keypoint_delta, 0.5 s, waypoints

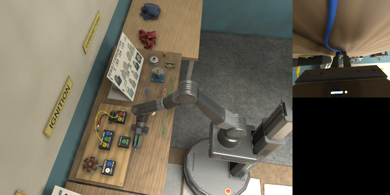R -96 1404 550, -21 57 -79, 97 2 -25, 11. Base. Camera 1420, -2 84 54, 100 3 0

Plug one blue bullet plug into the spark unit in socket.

R505437498460487515434507526 B500500500
